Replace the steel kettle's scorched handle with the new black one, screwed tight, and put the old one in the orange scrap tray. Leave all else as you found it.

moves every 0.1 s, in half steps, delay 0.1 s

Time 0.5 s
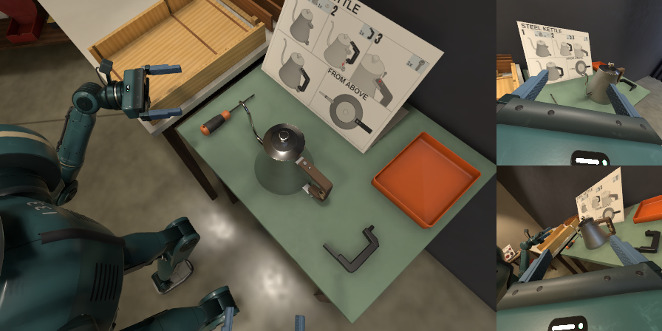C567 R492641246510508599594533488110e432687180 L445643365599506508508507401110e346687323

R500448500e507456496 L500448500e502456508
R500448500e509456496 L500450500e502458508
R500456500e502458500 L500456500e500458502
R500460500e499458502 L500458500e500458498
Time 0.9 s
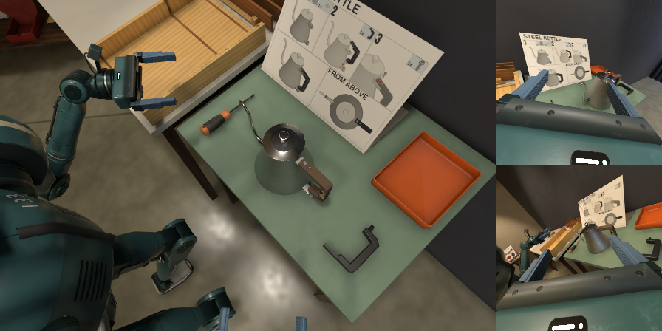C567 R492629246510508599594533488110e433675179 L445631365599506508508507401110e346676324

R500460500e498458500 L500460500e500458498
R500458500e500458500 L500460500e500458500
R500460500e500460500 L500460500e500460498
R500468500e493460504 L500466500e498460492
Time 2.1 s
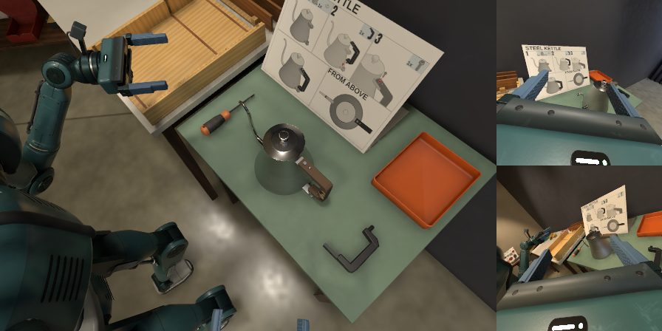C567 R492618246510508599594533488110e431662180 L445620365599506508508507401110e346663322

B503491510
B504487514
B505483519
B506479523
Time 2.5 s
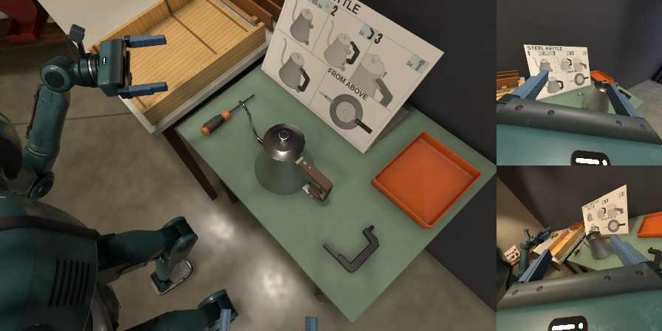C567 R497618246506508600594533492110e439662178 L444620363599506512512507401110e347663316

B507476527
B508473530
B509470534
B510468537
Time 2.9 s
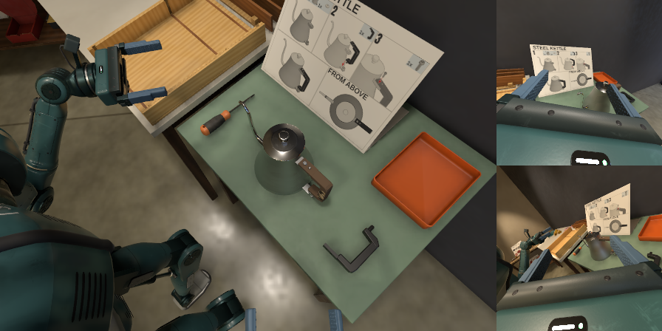C567 R506618248497508600594533500110e454662175 L443620360598506521521507402110e351663304

B511466539
B512464541
B512463541
B512462542
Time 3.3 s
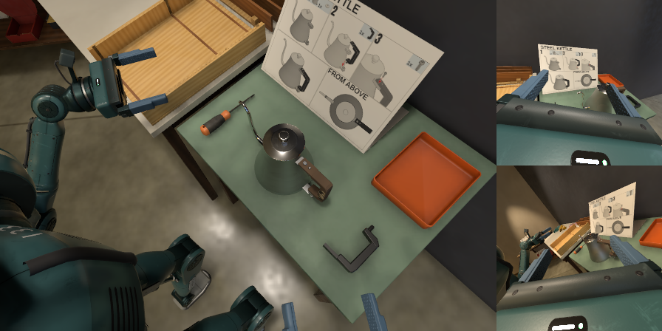C567 R519618252485508599594533512110e476662173 L443620355594506533532507406110e357663288

B512463542
B512463542
B511464541
B511465540
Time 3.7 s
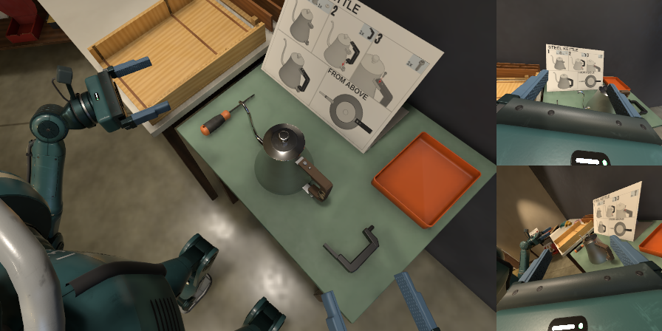C567 R531618257472508596591533524110e499662173 L443620350589506545544507411110e367663273

B510467537
B510470534
L500500500 B509472532
B508475528
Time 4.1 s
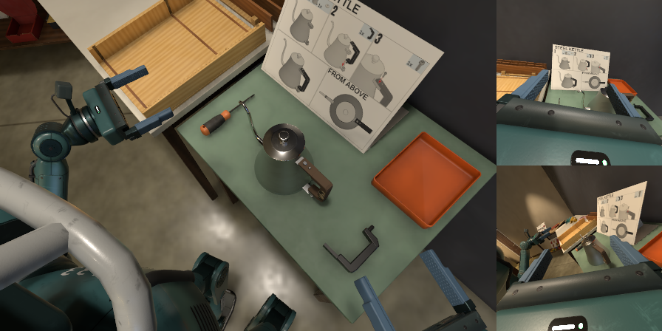C567 R541618263462508592588533533110e518662176 L443620346584506554553507416110e376663261

B506478524
B505482520
B504486516
B503491511
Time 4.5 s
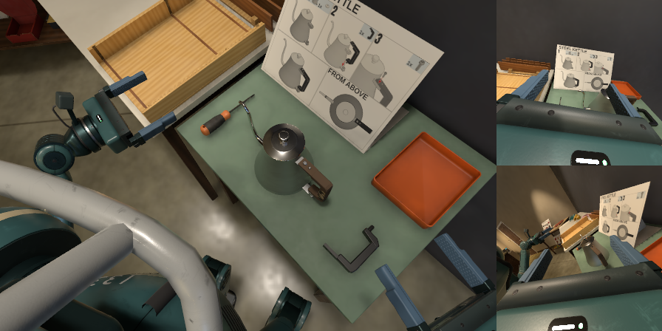C567 R547618267457508590586533539110e529662179 L444619343580506559559507419110e382663255

B501495507
hold
hold
hold
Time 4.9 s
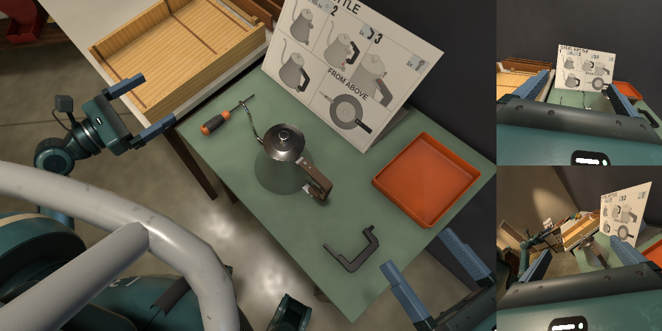C567 R547618267456508589586533540110e531662179 L443619343580506560560507420110e382663253

hold
hold
L503498505512500507500
R499502502 L505496513527500518500
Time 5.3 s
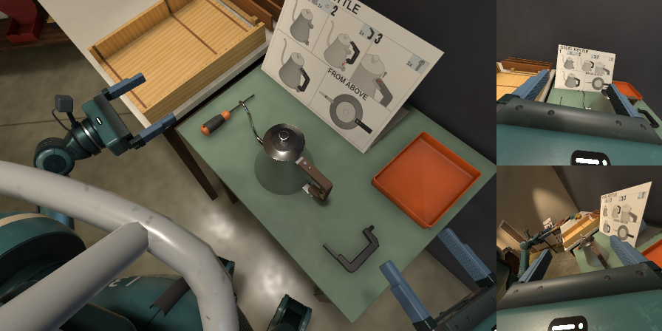C567 R547618267456508589586533540110e531662179 L444619343580506560559511420110e382663254

R497504505500500498500 L510492522549498531500
R498504507 L515488529566498544500
R498506509497498497500 L518484531578496549500
R497508511497498497500 L518482531581496552493
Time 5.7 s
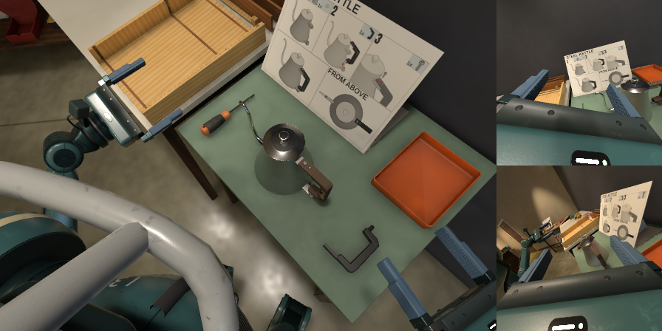C567 R547619269455509589586532540110e532662180 L447617349577500563550561438110e380662259

R495510514497498495500 L517480527581494554500
R494510516499498494496 L516474525583492554493
R492512518496498493500 L517470520585490551500
R493514520496496491490 L520464514584488549496
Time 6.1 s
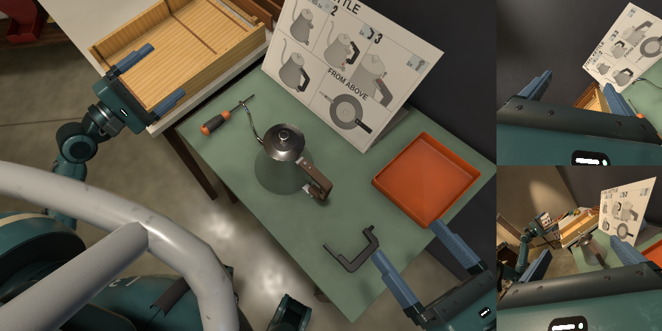C567 R545621272454513588587529541106e534662181 L451611354575490565519598493098e374658266

R493518522495496489500 L520458507586486547500
R493520522493496489494 L521454501586486547496
R492520525493494487500 L523454492588486547500
R492522525493494487494 L527458485587488545495
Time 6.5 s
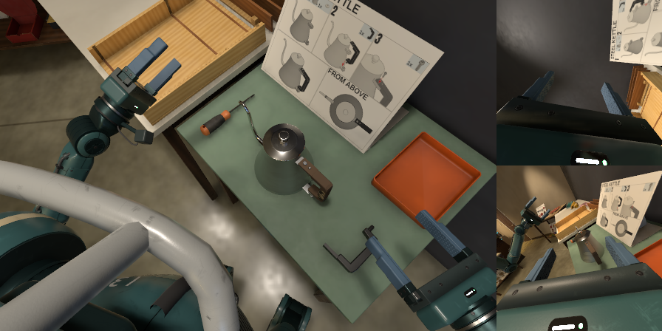C567 R544625277452521585587523543094e538662183 L455602354574474562483582555090e367651274

R492524525493494487500 L533466475585492545500
R492522525492492485495 L539474466586494547496
R492522525492492485500 L545488458584496549500
R492524525492492485494 L550500451583500552496
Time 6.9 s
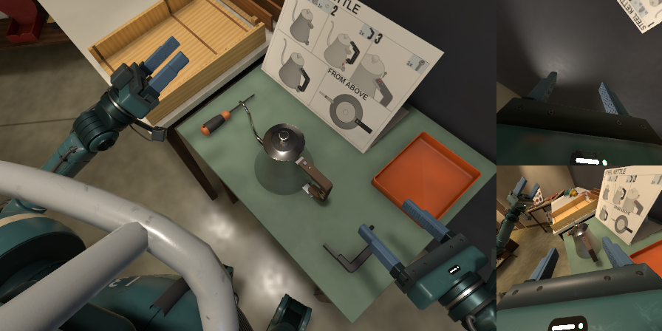C567 R542630283450530581587517547083e545661186 L464596347582466546460523589081e358639284

R491524523492492485500 L550514444583506552500
R491524523492492485494 L548528443583512552495
R493524522492492485500 L542544444581514554500
R493524522492492485494 L537554448579516553496
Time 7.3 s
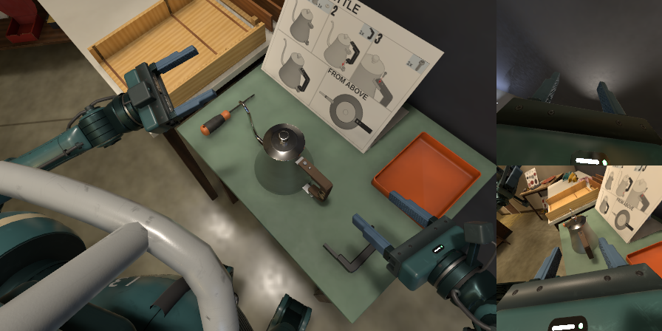C567 R540635288449541576585510552071e551659190 L474602335595479522470452583072e352621295

R493522520493492487500 L524560457572516548500
R492520518493492489500 L514562466562516544500e498436527
R493518514494494491495 L507564471558516542495
R493518514494494491500 L501566477557518540500
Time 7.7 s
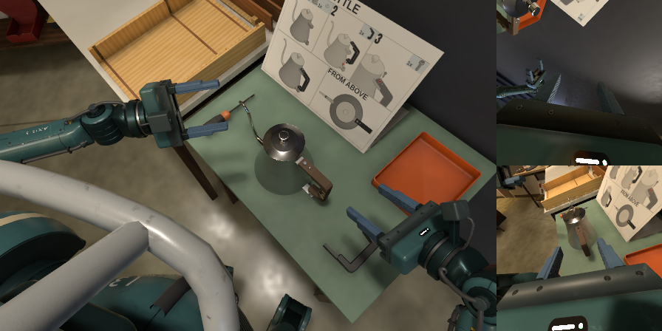C567 R538640292448549571583506556060e555657194 L479615327600505506501413550063e352606302

R494518516496494491500 L494568485557518540500
R494518516496494491500 L489572490561520541497
R492520516494492491500 L481580498570524543500
R492522518494492491500 L476584512578526543500
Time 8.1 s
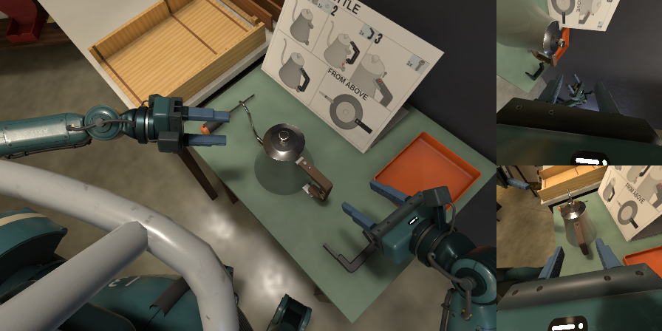C567 R537644295448555566580503560060e558656198 L477631324595533501533405502060e353599305

R490522517496494493500 L472580529584526539500
R491522515496494493500 L470572546589524536500
R491520515496494493500 L468566563591520535500
R493516514497496495500e498504519 L466560572587516534500
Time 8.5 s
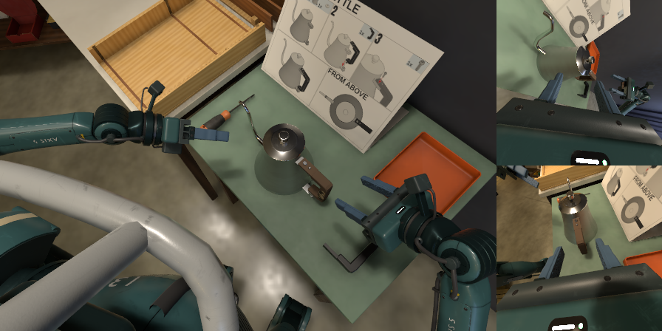C567 R535649299448560561577501564060e559656203 L471647334584553515550437441060e354599307

R491514513497496497500 L468550572576514531500
R492514510 L469540567564510526500
R494512508 L472534560551502523500
R494510508 L470536561537492518500
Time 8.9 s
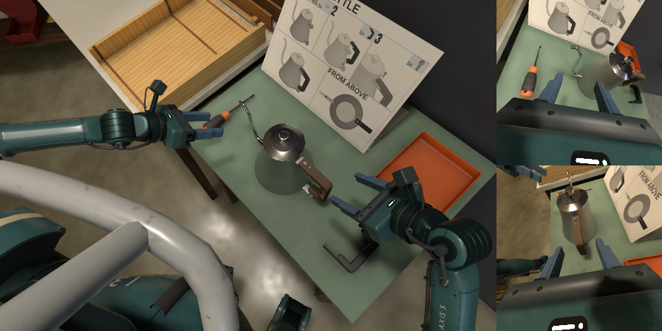C567 R533652301448562559576500566060e558657205 L465657348575556536553483417060e355603307

R496510507 L462542571526480512500
R495508505 L458554566515478509500e507542494
R497506503 L464570546507486511500e508548492
R499504502 L473572525500494510500e508544492
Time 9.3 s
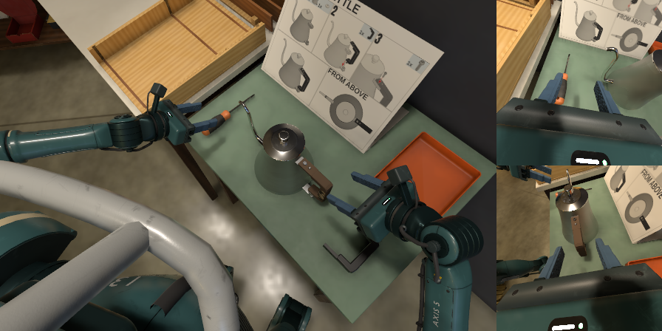C567 R532654303448561560576500565060e557657206 L457669361564556552564498423060e356611306

R499504502 L483552514500498508500e507532494
L491530506499500504500e503520495
hold
L500502500
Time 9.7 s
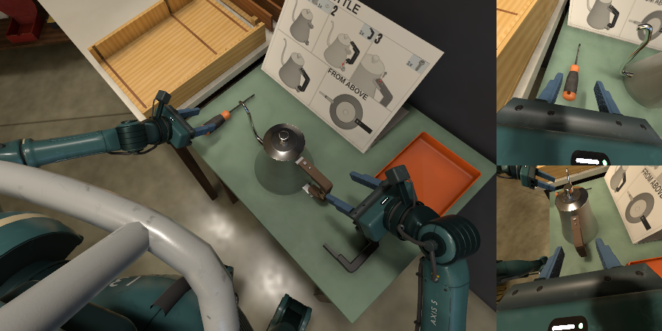C567 R532654303448561560576500565060e557658206 L454677363562559552564500424060e357616305

hold
L500500500
hold
hold
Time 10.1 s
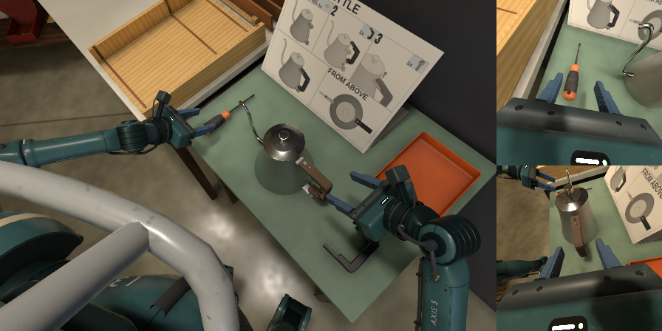C567 R532654303448561560576500565060e557658206 L454676363562559552564500424060e357616305

R495514503500500500496 L505510511503500497497
R486528510500500500476 L511520520506502492500e512540491
R478538520 L514534523511502487488e516574471
R473542525 L513546519515502484500e522594454
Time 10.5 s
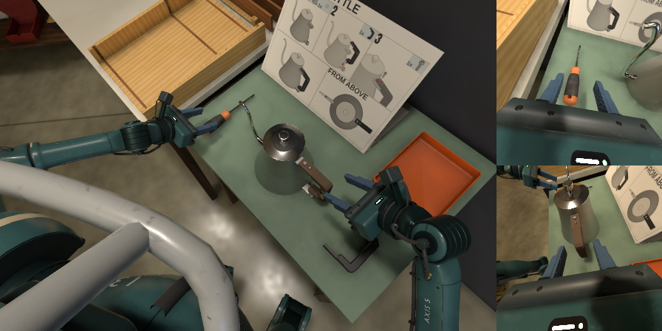C567 R529659305448561559576500566042e555659206 L457680367566552554564500423048e359624302

R474544527 L511552518516502482500e529596450
R476538527 L508548515513500485500e529574460
R481530523 L504542507e525546477
R485520516 L503528503e516524490
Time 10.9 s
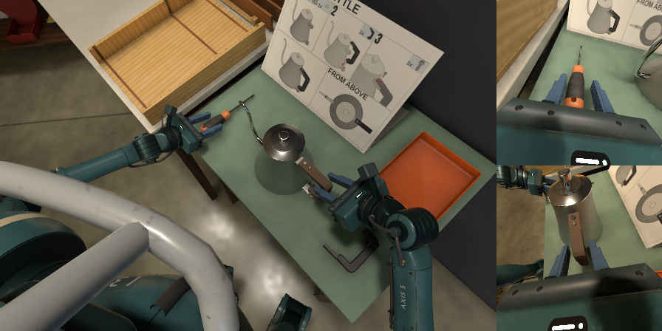C567 R524668311448561559576500566036e550661209 L458690370571541558563500423046e365639294

R492510508 L500516502e509512496
R497502505500498500464 L500508500500500500460
L500502500500500500460
R500502500500500500500 L501500498500500500460
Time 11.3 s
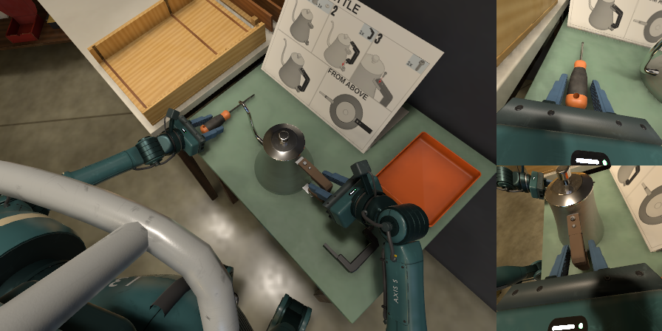C567 R523669312448561559575500566030e549662210 L458693371571541558563500423040e366641294

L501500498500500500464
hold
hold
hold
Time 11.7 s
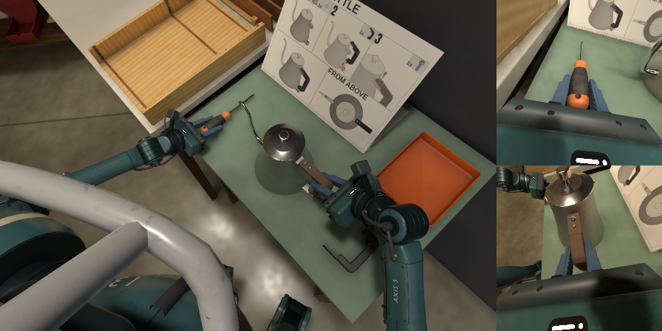C567 R523669312448561559575500566022e549662210 L458693370571541558564500423033e366641293

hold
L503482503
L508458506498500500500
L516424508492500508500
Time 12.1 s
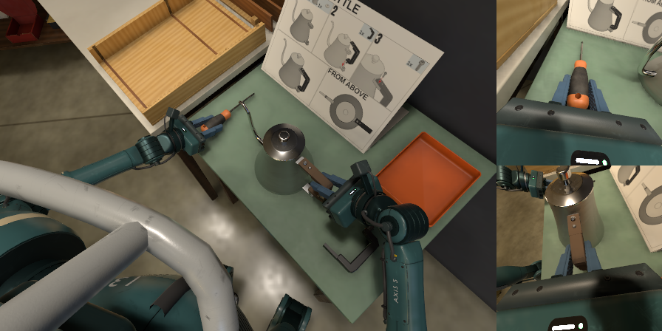C567 R523669312448561559575500566022e549662210 L459688371570541558564500423033e365639295

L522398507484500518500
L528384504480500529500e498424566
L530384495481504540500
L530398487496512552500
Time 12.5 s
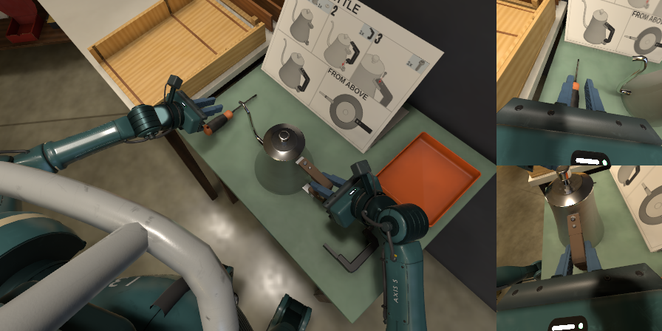C567 R523669312448561559575500566022e549662210 L464668371562558552563502423018e364628304

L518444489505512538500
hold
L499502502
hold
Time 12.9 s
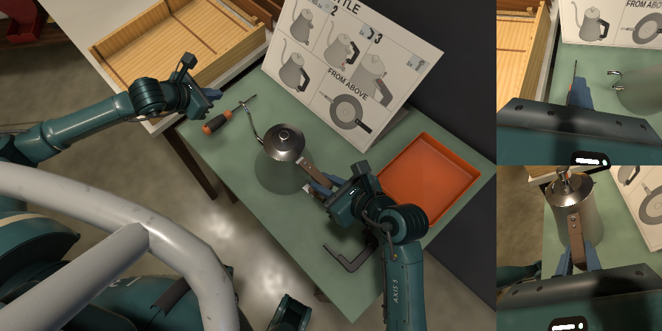C567 R523669312448561559575500566022e549662210 L467658370552570550557515419000e369622313

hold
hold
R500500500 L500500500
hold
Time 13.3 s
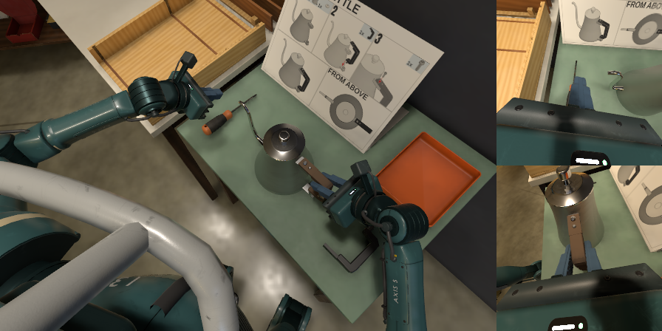C567 R523669312448561559575500566022e549662210 L467658370552569550557515419000e369622313

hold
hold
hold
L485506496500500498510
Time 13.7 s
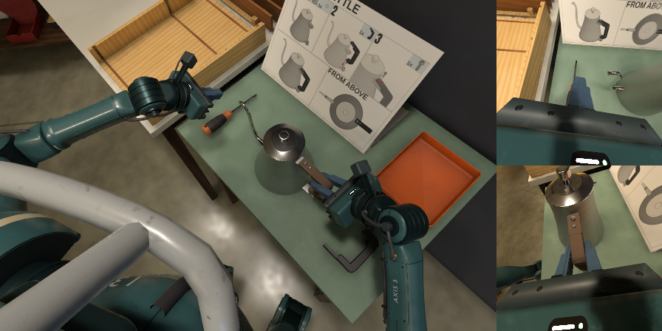C567 R523669312448561559575500566022e549662210 L467658370552569550557515419000e369622313

L469518491499498494540
L454542487499496486540
L447566486499494478540
L456580488498494474540
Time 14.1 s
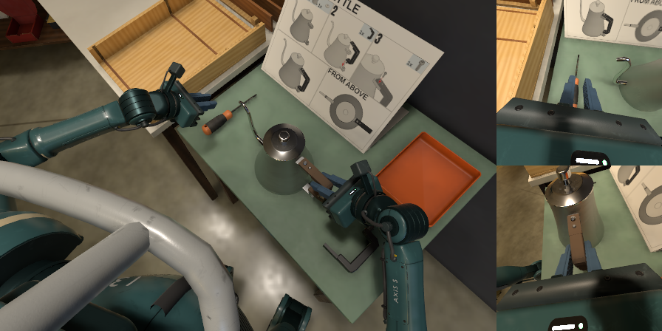C567 R523669312448561559575500566022e549662210 L458666367557565550560508421025e360620305

L471580491497496478534
L485560496499498488500
L495536497499500494500
L500518500500500498500
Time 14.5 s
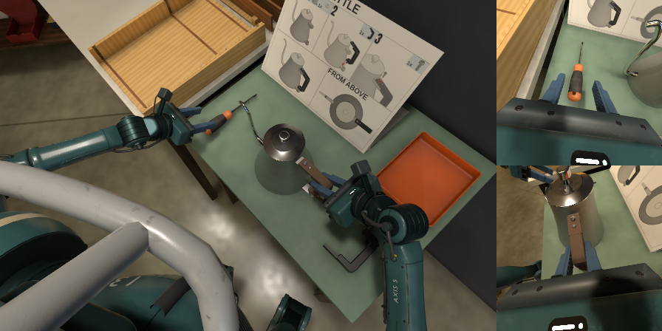C567 R523669312448561559575500566022e549662210 L454679366563559550562500422059e358624301

L500506500
hold
hold
hold
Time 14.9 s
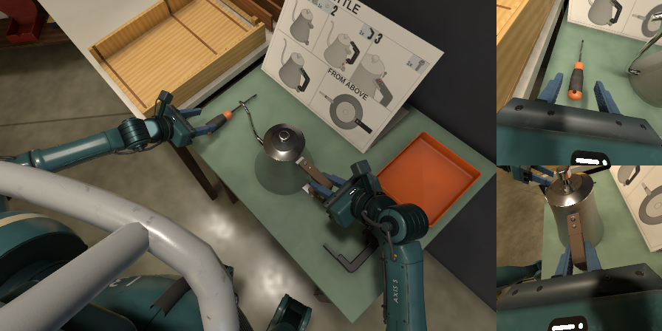C567 R523669312448561559575500566022e549662210 L454680366563559550562500422059e358625300

L508508508503500495497
L518518514508500490486
L525538519516500482500
L525552519521500474500
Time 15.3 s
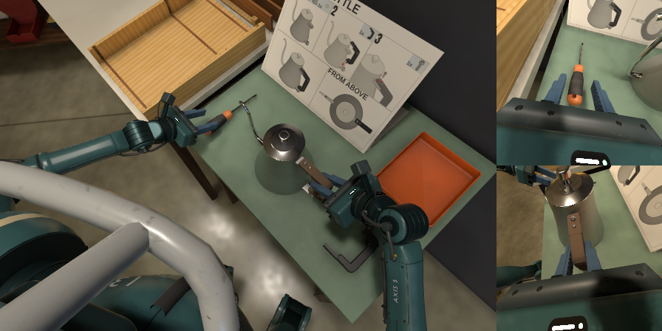C567 R523669312448561559575500566022e549662210 L458684369568550554562500422045e362632299

L515550511514500482500
L505534505
L500518502
L500510500500500500460
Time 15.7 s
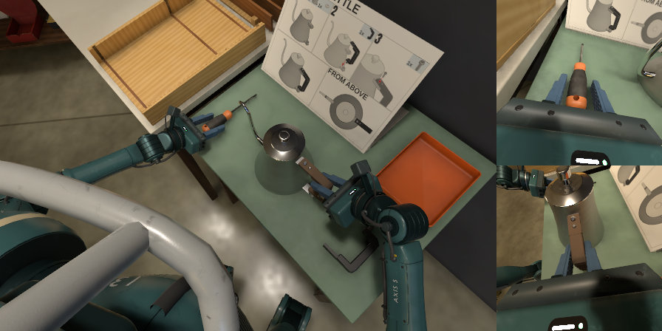C567 R523669312448561559575500566022e549662210 L460692371571541557562500422045e367640295

L500504500500500500460
L500500500500500500460
L500500500500500500466
hold
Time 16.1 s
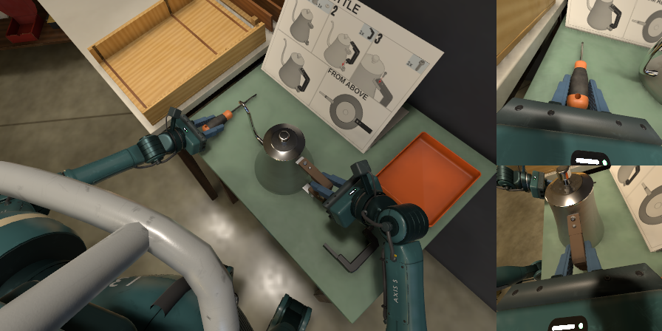C567 R523669312448561559575500566022e549662210 L460692371571541557562500422033e367640295

hold
L503482503
L507458504499500502500
L516424508492500510500
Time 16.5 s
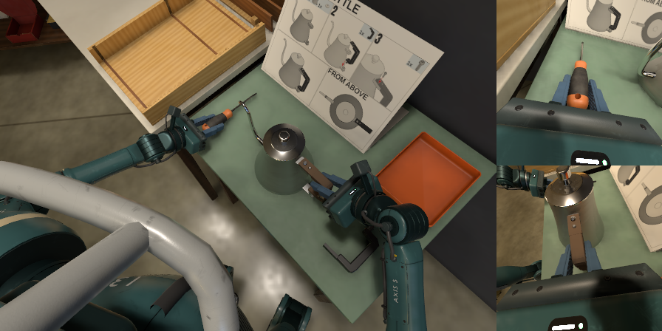C567 R523669312448561559575500566022e549662210 L460688371571542557562500422033e366639296

L522398507486498518500
L527384502482500527500
L532384494482504537500
L534388488500514558500
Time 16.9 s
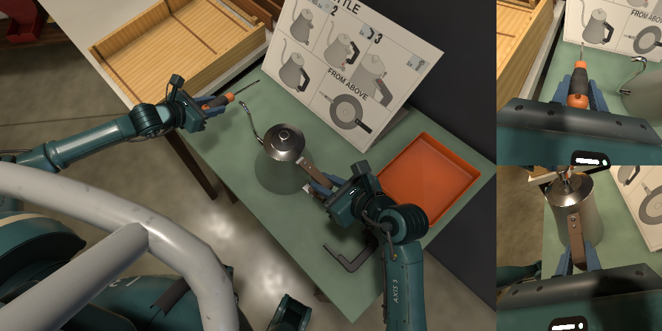C567 R523669312448561559575500566022e549662210 L466665371560562550562504421033e366625308

L536394481520528575500
L534402479531540583500
L534412477533548583500
L535420475531554577500
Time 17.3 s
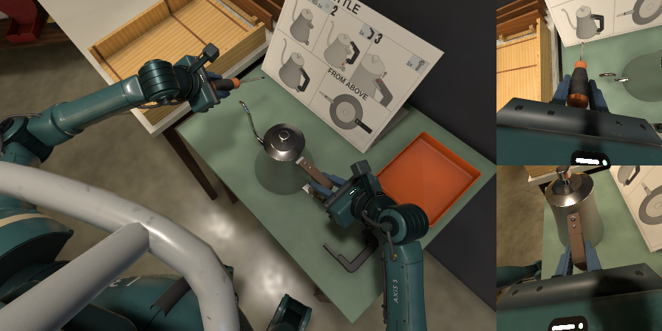C567 R523669312448561559575500566022e549662210 L473644367532579553523548415033e383617323

L537424474528560573500
L536430471525566570500
L538436468522570567500
L539438466522574563500
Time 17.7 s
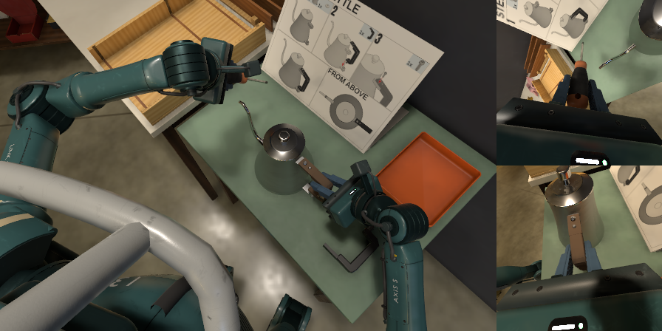C567 R523669312448561559575500566022e549662210 L480629360516579559455559433033e398605332

L540442463516578558500
L541446459513582554500
L543448457510584551500
L546450454505588546500
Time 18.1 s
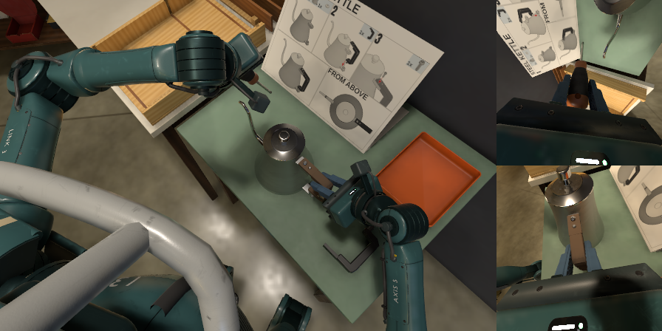C567 R523669312448561559575500566022e549662210 L489617351518579558407534483033e407592334

L549454449502590543500
L552462444499592539500
L555468439496592536500
L559478430491594531500
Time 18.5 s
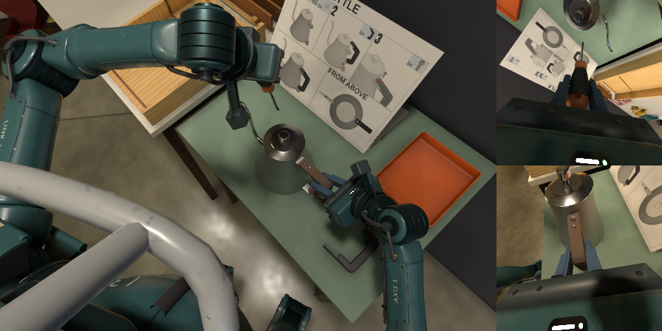C567 R523669312448561559575500566022e549662210 L500609339528586542412505548033e414583334

L564494425488596526500
L568526426492592518500
L563552431496582509500
L542552455499552502500
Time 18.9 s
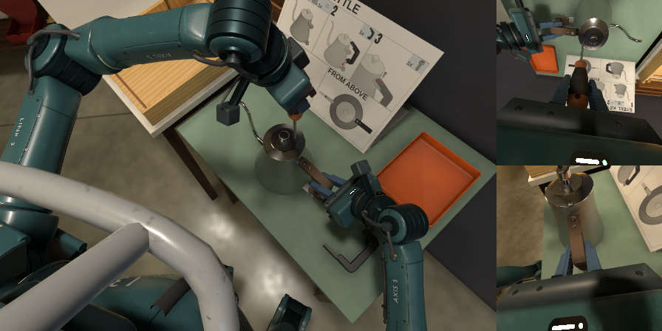C567 R523669312448561559575500566022e549662210 L514613323534593516461499592033e425585333

L518534481500520500500
L505518495
L501510498
hold
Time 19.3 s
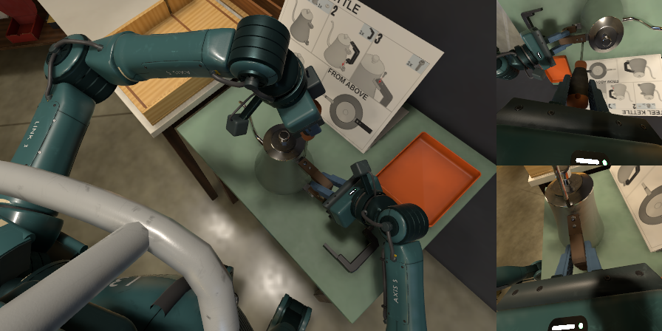C567 R523669312448561559575500566022e549662210 L516618320535593512470499595033e427588333

L500500500
hold
hold
hold
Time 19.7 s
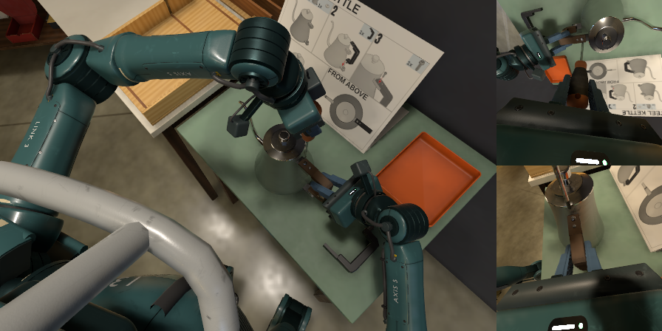C567 R523669312448561559575500566022e549662210 L516618320535593512469499595033e427588333

L501506498
L505512495
L503516497
L500516500
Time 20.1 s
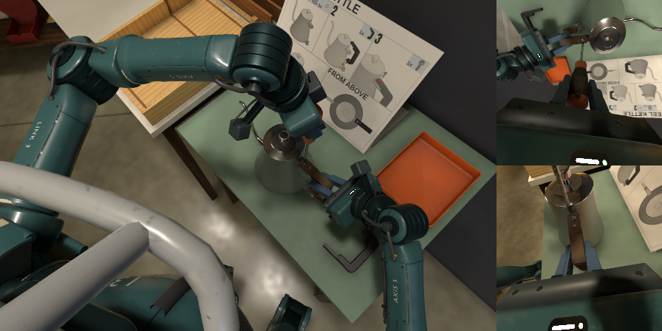C567 R523669312448561559575500566022e549662210 L517621320535593513469499595033e427589333

L500518500
L500516500
L500510500
hold
